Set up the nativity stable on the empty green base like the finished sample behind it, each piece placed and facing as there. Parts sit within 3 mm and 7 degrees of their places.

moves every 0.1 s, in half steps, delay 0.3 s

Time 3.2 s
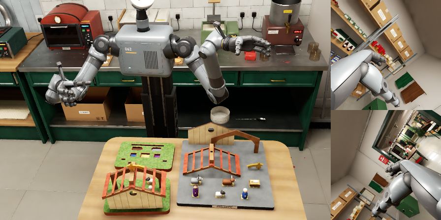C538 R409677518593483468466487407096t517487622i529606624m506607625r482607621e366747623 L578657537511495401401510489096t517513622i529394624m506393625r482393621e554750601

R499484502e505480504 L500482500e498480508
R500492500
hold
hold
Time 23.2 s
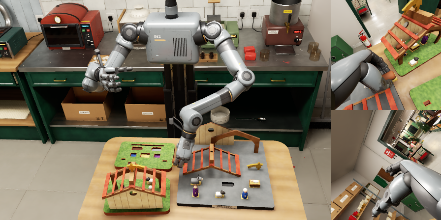C538 R452668525595483472470487406096t517487622i529606623m506607625r482607621e405738629 L496784519474594524512479597018t517471623i525437624m506436625r486458556e583725588

L420516567
L424522573497500501500
L425526575497500501500
L429530577498502499500e456528515
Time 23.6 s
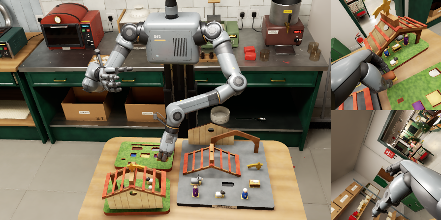C538 R452668525595483472470487406096t517487622i529606623m506607625r482607621e405738629 L475787534475594522513481597018t517471623i525437624m506436625r486458556e572732589

L433530577496502498500e456524515
L437530579e455526521
L438532581497500501500e452526526
L441532579497500501500
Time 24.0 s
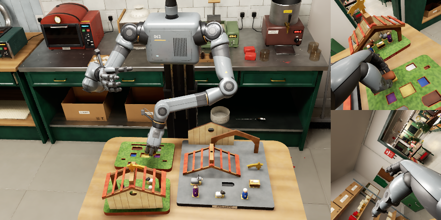C538 R452668525595483472470487406096t517487622i529606623m506607625r482607621e405738629 L462793548475595520514483598018t517471623i525437624m506436625r486458556e565737592

L445528571497502501500
L456522557
L472514537
L487506518
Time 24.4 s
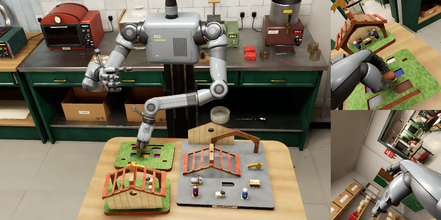C538 R452668525595483472470486406096t517487622i529606623m506607625r482607621e405738629 L447800567475595518514485598018t517471623i525437624m506436625r486458556e552744599

hold
hold
hold
L498510499
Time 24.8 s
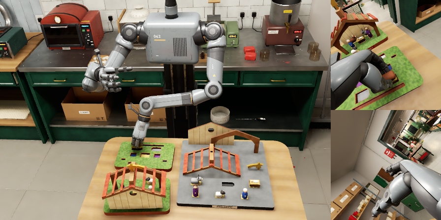C538 R452668525595483472470487406096t517487622i529606623m506607625r482607621e405738629 L443802572475595518515485598018t517471623i525437624m506436625r486458556e549745601

L498520499498500499500
L498522499
L500520500
L500518500
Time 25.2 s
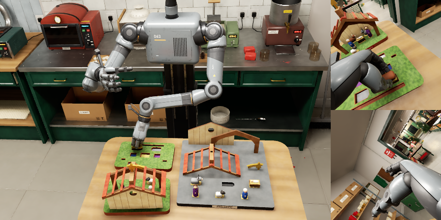C538 R452668525595483472470487406096t517487622i529606623m506607625r482607621e405738629 L443803572475595518515485598018t517471623i525437624m506436625r486458556e549745601

L500516500
hold
hold
L500504500
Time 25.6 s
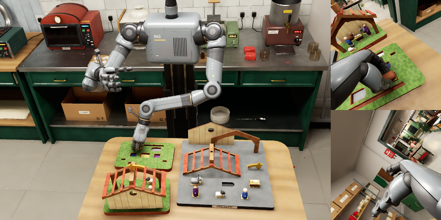C538 R452668525595483472470487406096t517487622i529606623m506607625r482607621e405738629 L443808572475595517515486598018t517471623i525437624m506437624r486458556e547746602

hold
L502504501
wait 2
Lt500492498i500504499m500506498
Lt500497500i500501500m500502500
L500504500t500501500i500499500m500499500
Lt500501500i500499500e501496494
Lt500501500i500498500m500498500
Lt500502500i500497500m500497500
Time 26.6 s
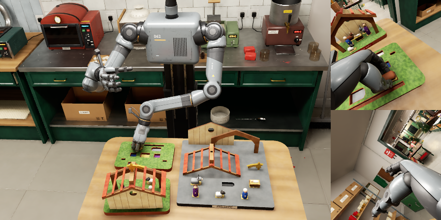C538 R452668525595483472470486406096t517487622i529606623m506607625r482607621e405738629 L443808572475595517515486598019t517472623i525437624m506437624r486458556e547746602

L500500500t500504500i500495500m500494500r500501502
Lt500504500i500495500m500493500r500501505
Lm500493500r500502507
Lt500501500i500498500m500494500r500501506
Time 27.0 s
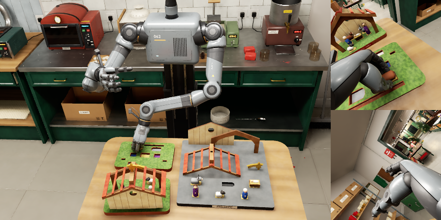C538 R452668525595483472470487406096t517487622i529606623m506607625r482607621e405738629 L443809572475595517515486598023t517474624i525435624m506435624r486458556e547746602

L500498500m500496501r500501505
L503484499m500497501
L508464497m500499501r500500502
L523442489m500502500
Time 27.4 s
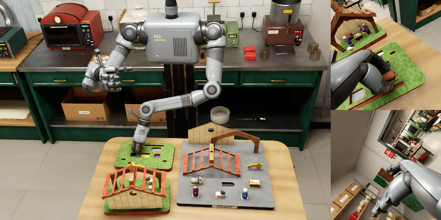C538 R452668525595483472470486406096t517487622i529606623m506607625r482607621e405738629 L443809572475595517514486598032t517477624i526430624m506429624r487460563e547746602

L542428480t500504500i500496500m500499500
L563430470499500502500t500506500i501494500m500496500r500500501e566482478
L577438463497500501500m500496500e575478480
L587450459e581478487
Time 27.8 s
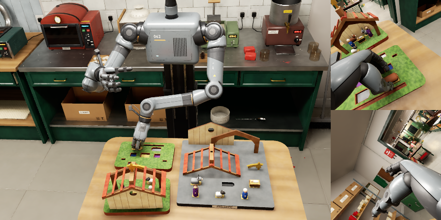C538 R452668525595483472470487406096t517487622i529606623m506607625r482607621e405738629 L445802570475595517514486598034t517478624i526429624m506426625r487460566e551745600

L591460456498498499500e582476494
L592466454
L594470455497500501500
L594476453497500501500
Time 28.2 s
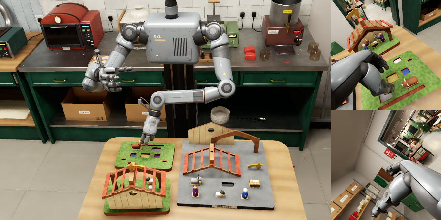C538 R452668525595483472470487406096t517487622i529606623m506607625r482607621e405738629 L461788563474595516514488598043t517483624i526424624m506423625r487460567e566741596

L596480454e579460510
L597482453497500501500e576454511
L597484453
L597488453497498501500
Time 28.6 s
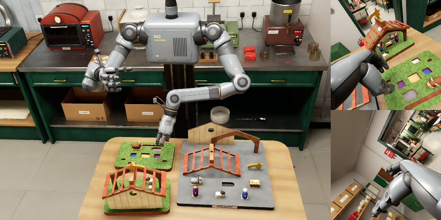C538 R452668525595483472470486406096t517487622i529606623m506607625r482607621e405738629 L483781551474596513514490599044t517483624i526424624m506423625r487460567e588733598

L597492453
L597496453498498499500
L597498453497498501500e548448520
L597502453497500501500
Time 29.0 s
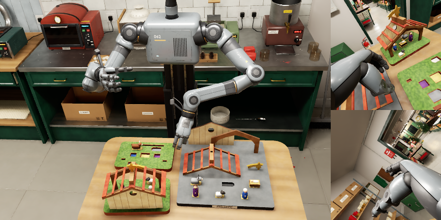C538 R452668525595483472470487406096t517487622i529606623m506607625r482607621e405738629 L502778542473596512513492599044t517483624i526423624m506423625r487460567e600725601

L598506451496500500500
L597510453
L597512453497498501500
L595514452497498501500
